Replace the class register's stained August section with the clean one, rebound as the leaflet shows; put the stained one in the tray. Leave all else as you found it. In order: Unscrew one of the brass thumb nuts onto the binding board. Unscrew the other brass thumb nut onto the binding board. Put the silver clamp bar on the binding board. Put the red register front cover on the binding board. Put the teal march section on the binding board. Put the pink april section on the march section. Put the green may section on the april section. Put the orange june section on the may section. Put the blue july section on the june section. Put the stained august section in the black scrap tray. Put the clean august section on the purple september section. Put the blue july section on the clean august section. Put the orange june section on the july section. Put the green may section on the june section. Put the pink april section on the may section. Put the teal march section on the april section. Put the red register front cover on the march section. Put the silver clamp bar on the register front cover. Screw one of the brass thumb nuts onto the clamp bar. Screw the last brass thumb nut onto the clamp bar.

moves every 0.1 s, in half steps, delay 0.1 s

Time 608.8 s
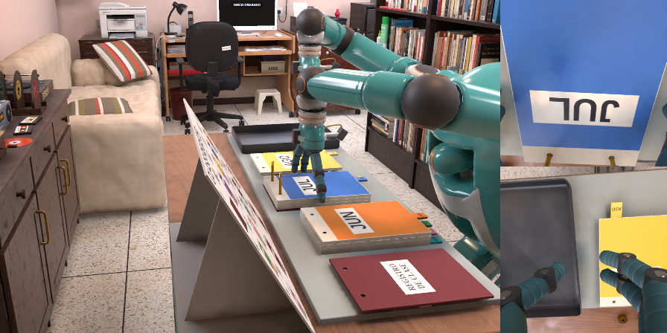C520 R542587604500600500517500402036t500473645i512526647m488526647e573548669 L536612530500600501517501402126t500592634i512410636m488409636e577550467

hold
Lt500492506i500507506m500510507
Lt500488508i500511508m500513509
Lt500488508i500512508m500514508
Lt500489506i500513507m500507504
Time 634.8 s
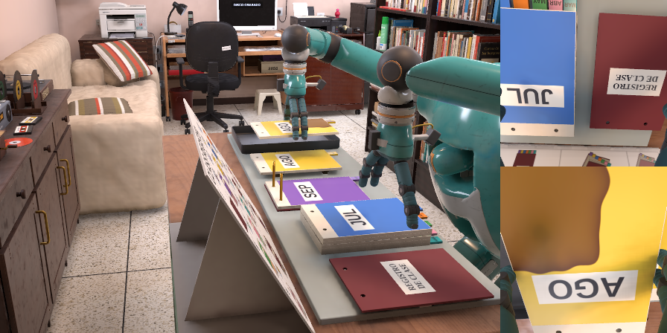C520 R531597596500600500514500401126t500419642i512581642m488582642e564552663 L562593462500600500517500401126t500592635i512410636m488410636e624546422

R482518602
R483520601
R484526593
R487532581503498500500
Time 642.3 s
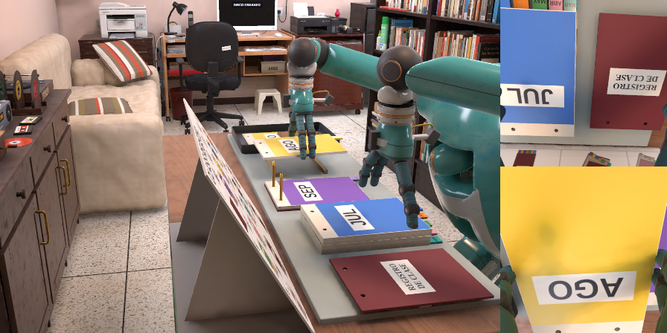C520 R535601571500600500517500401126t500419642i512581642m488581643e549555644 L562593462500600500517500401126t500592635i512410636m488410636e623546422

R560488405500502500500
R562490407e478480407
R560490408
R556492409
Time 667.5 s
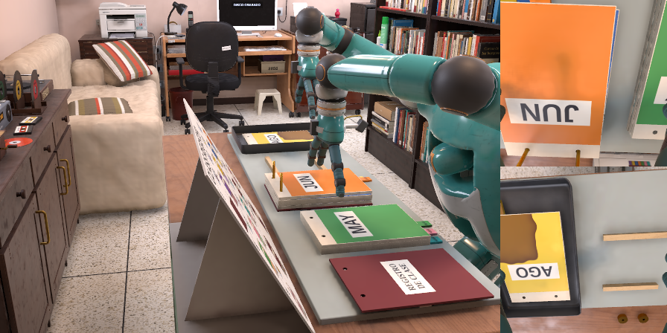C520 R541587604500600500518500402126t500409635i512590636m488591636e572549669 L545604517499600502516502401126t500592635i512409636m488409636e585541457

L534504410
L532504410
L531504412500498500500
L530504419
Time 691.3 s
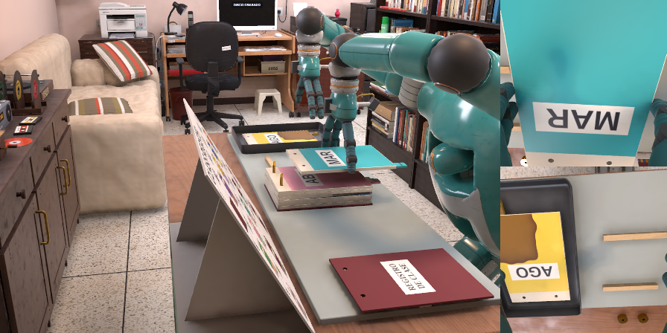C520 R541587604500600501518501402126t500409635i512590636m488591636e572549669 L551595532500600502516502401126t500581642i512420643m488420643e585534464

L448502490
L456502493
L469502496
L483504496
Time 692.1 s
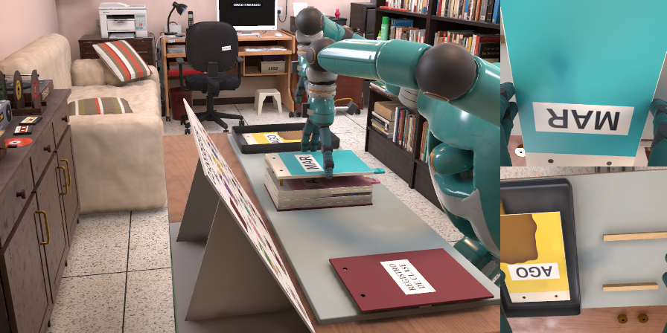C520 R541587604500600501518501402126t500409635i512590636m488591636e572549669 L540597530500600502515502401126t500581642i512420643m488420643e581538467

L500502500
L500500500
hold
L500500500
L500512500
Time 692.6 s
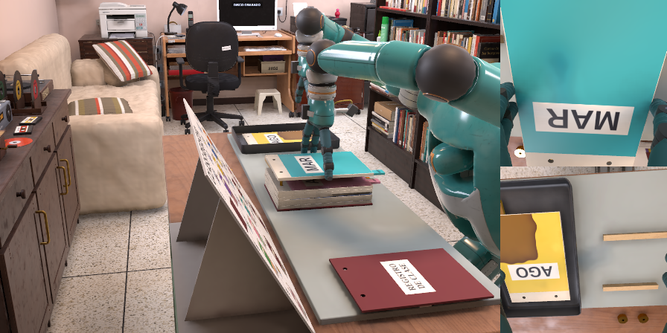C520 R541587604500600501518501402126t500409635i512590636m488591636e572549669 L540598530500600502515502401126t500581642i512420643m488420643e581538467

L500526500
L500528500
L501522499
L501512499
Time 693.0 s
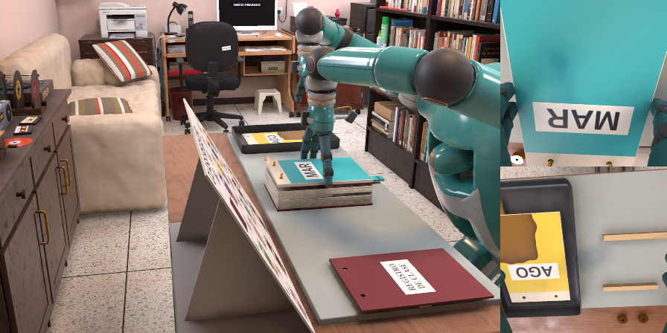C520 R541587604500600501518501402126t500409635i512590636m488591636e572549669 L540602530500600502515502401126t500581642i512420643m488420643e581540467

L500504500
hold
hold
Lt500494502i500506502m500504501
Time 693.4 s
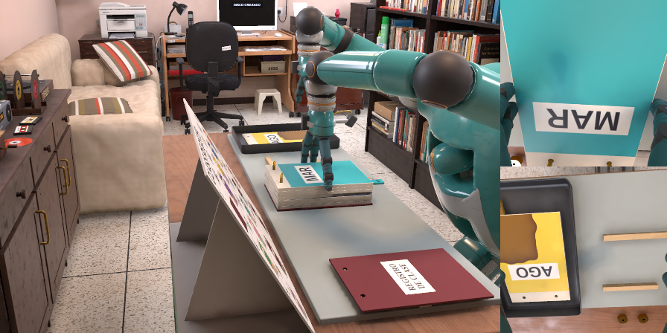C520 R541587604500600501518501402126t500409635i512590636m488591636e572549669 L540604530500600502516502401126t500581642i512420643m488420643e580541467

Lt500498501i500502501m500501501
L500498500t500501500i500499500m500499500
Lt500502499i500498499m500498499
Lt500503498i500497498m500497498
Lt500504497i500495497m500495497
Lt500508493i500491493m500491493
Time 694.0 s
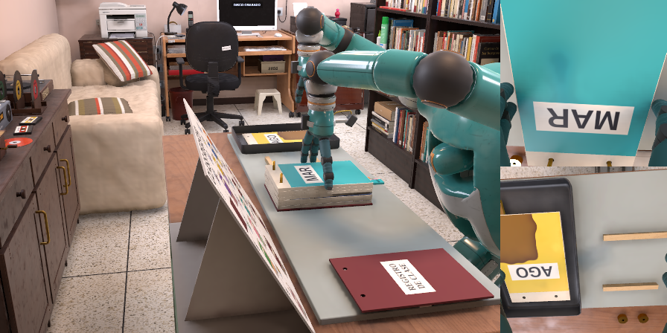C520 R541587604500600501518501402126t500409635i512590636m488591636e572549669 L540604530500600502516502401126t500584640i512418642m488417642e580541466

hold
Lt500505496i500495496m500495496
Lt500502499
Rt500506505i500492505m500494505 L500498500t500503498i500496498m500496498
Rt500512508i500487508m500488508 L500488500m500497498
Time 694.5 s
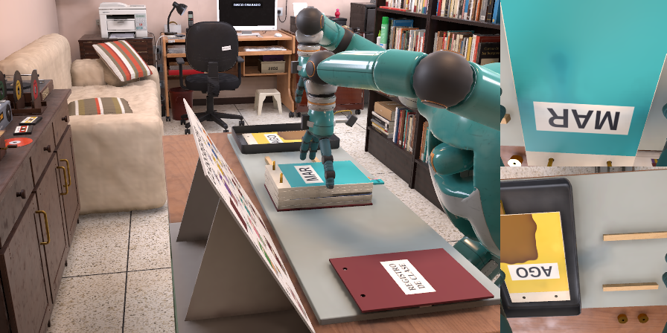C520 R541587604500600501518501402126t500409635i512590636m488591636e572549669 L540604530500600502516502401126t500592634i512410636m488410636e580541466

Rt500512508i500488508m500488508 L502478490t500502498
Rt500513506i500489506m500487507 L509474465i500499499
Rt500510504i500489504m500488505 L519480437
Rt500508502i500489502m500489503 L526490415
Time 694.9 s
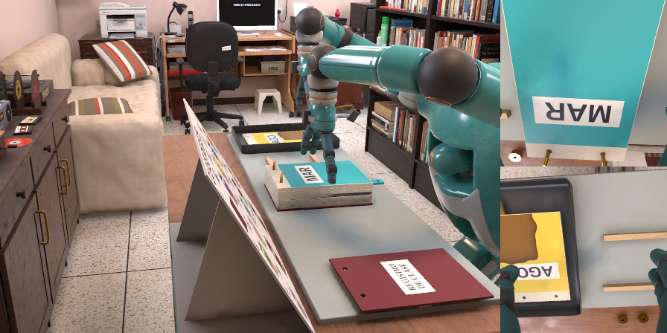C520 R541587605500600501518500402126t500422643i512577645m488578644e572549669 L541600527500600502515502401126t500594632i512407634m488407634e582539464

Ri500488501m500489501 L528498402499498499500
Rt500503500i500488500m500488500 L528502399
Rt500505500i500489500m500489500 L528502399e560500430
Rt500510500i500489500m500489500 L529502398
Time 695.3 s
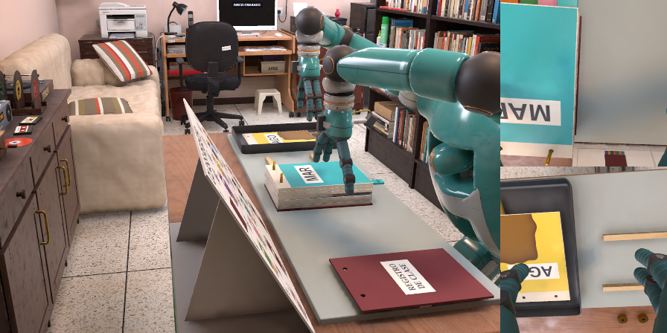C520 R541587604500600500518500402116t500430646i512562647m488563647e572549669 L547599507499600502516502401126t500594632i512406634m488407634e593539447

Rt500510500i500489500m500489500 L529500398
Rt500510500i500489500m500489500 L528502399
Rt500508500i500489500m500489500 L528502399500498497500
Rt500508500i500488500m500489500 L528502399
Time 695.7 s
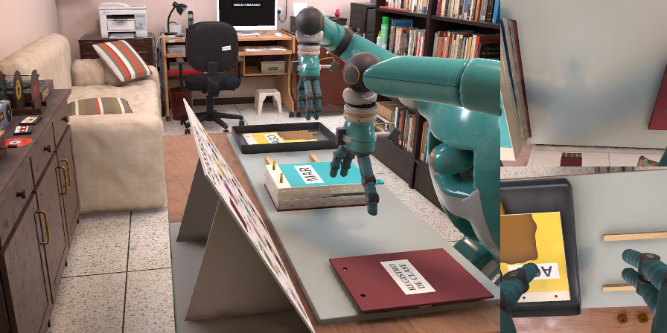C520 R541587604500600500518500402094t500440646i512550647m488551647e572549669 L552599487499600502516502401126t500594632i512406634m488407634e607541432

Rt500509500i500488500m500488500 L528502399
Rt500510500i500488500m500488500 L528502399
Rt500510500i500488500m500488500 L529502398
Rt500510500i500495500m500490500 L529504401e568506477
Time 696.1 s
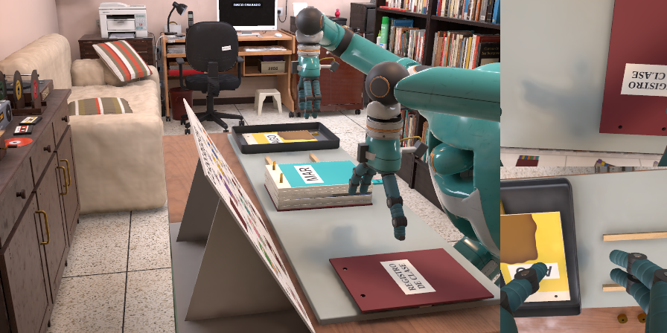C520 R541587604500600500518500402070t500450646i512536647m488538647e572549669 L558599465500600502517502401126t500594632i512406634m488407634e622545423

Rt500510500i500494500m500494500 L526514409
Rt500512500m500496500 L521530425
Rt500512500 L517542444499498499500
Rt500503499i500497499m500497499 L509542471
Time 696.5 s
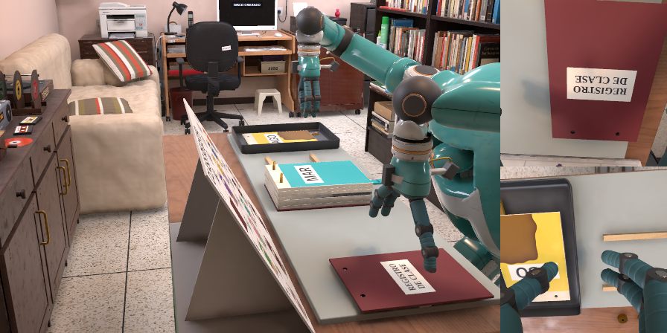C520 R541587604500600500518500402045t500465646i512527647m488527647e572549669 L564603442500600502517502401126t500594632i512406634m488407634e635547418

Rt500502500i500500499m500499500 L502532490
Rt500503500 L501516499
Ri500501500m500501500
hold
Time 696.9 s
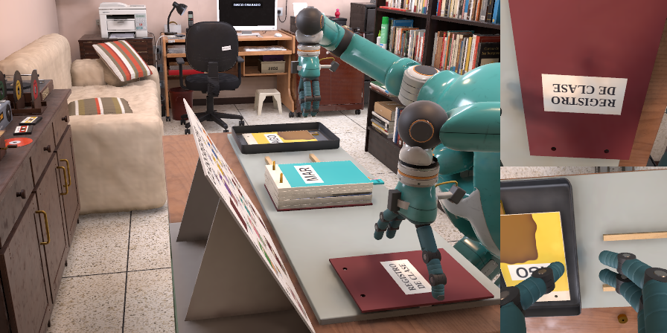C520 R541587604500600501518501402037t500471646i512525646m488525647e572549669 L565610438500600502518502402126t500594632i512406634m488407634e637549417

L499500501
L499504501
L499516501
L499524501
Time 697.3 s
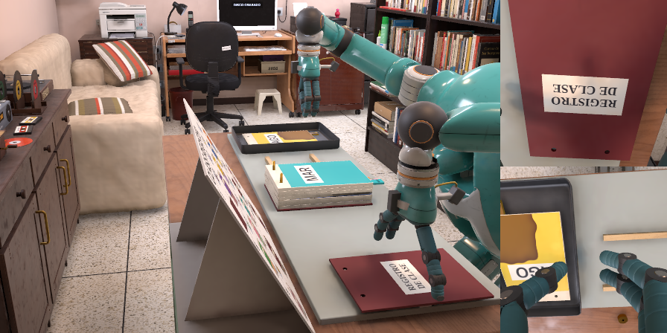C520 R541587604500600501518501402035t500473646i512526646m488526647e572549669 L565610438500600502518502402126t500594632i512406634m488407634e637549417

L500526500
L500522500
hold
hold
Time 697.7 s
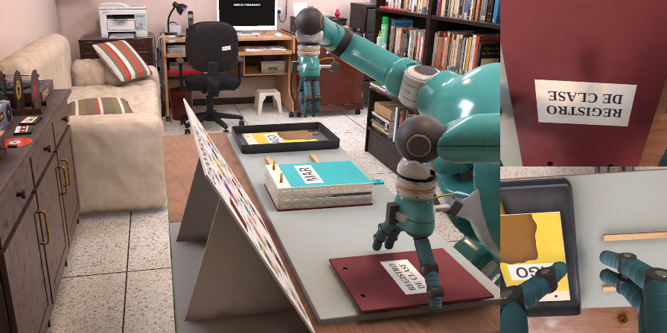C520 R541587604500600501518501402035t500473646i512526646m488526647e572549669 L565615438500600502518501402126t500594632i512406634m488407634e636550417

hold
Lt500495504i500506504m500506504
Lt500489508i500512508m500512508
Lt500489508
Lt500490507i500513508m500512508
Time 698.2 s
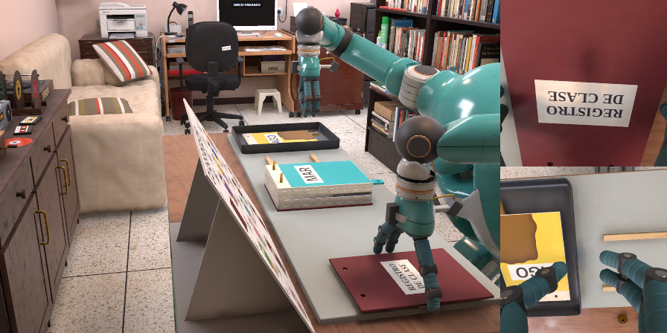C520 R541587604500600501518501402035t500473646i512526646m488526647e572549669 L565615438500600502518502402126t500588637i512414639m488414639e636551417

Lt500503498i500511506
Lt500499500i500501500m500501500
Lt500495503i500501500m500502500
Lt500490505
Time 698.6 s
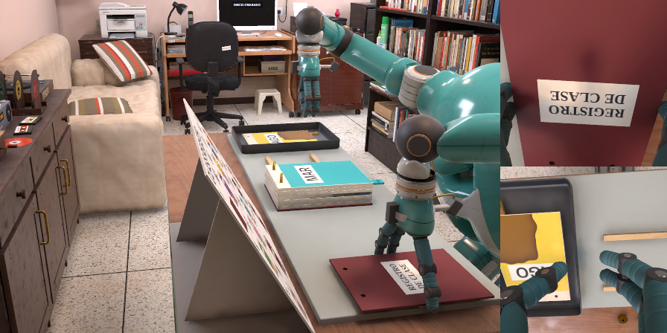C520 R541587604500600501518501402035t500473646i512526646m488526647e572549669 L565615439500600502518502402126t500588638i512418642m488418642e636550417

Lt500490505i500503502m500504502
Li500505502m500505502
Lt500493504i500506503m500506503
hold
L500498500
L500492500
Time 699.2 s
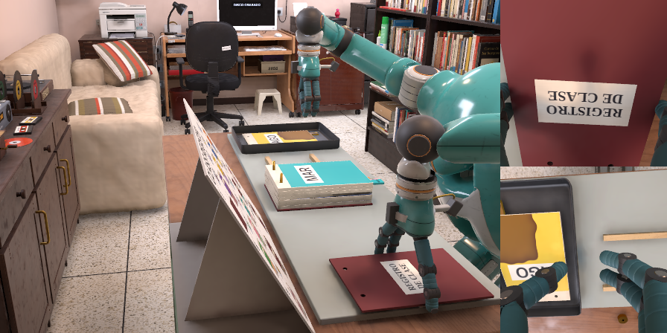C520 R541587604500600501518501402035t500473646i512526646m488526647e572549669 L565615438500600502518501402126t500585639i512417641m488417641e636550417

L500482500
L500472500
L498460504
L496444517
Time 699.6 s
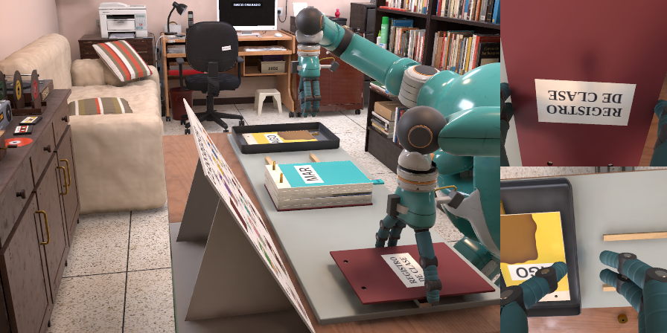C520 R541587604500600501518501402035t500473646i512526646m488526647e572549669 L565611438500600502518502402126t500585640i512417642m488417641e636550417

L496440541
L493454573e475478511
L492474596e461476516
L492486604500502500500
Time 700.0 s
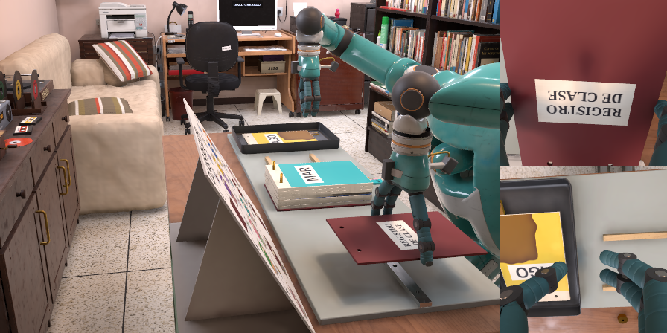C520 R541587604500600501518501402035t500473646i512526646m488526647e572549669 L564600450500600502518501402126t500585640i512417642m488417641e633546419

L490494606
L490496606
L492494607
L492494607e437480538
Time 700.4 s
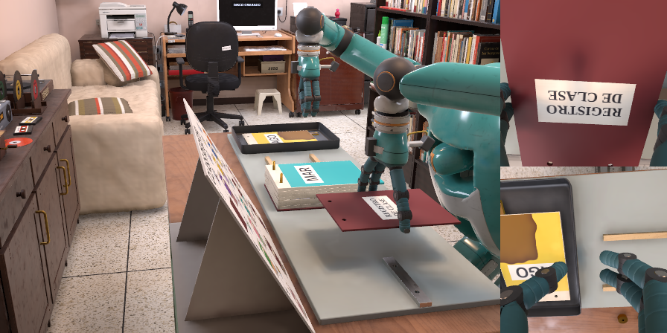C520 R541587604500600501518501402035t500473646i512526646m488526647e572549669 L563599470500600501517501401126t500585640i512417642m488417641e621543424

L493496606501502501500e437476546
L492494604e436478552
L490494606e433482557
L490494606e434482565
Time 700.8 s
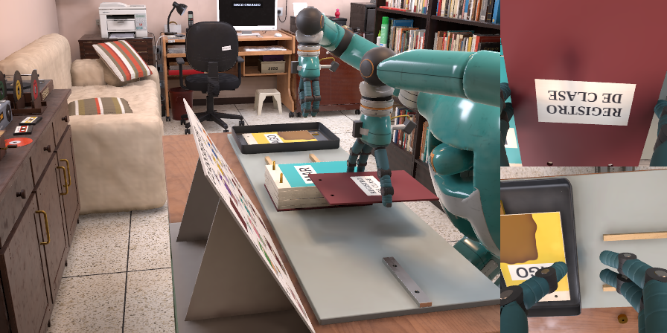C520 R541587604500600501518501402035t500473646i512526646m488526647e572550669 L561597497500600501516501401126t500585640i512417642m488417641e607538434

L492496607e440480570
L493496606
L492496602
L484496593501502501500
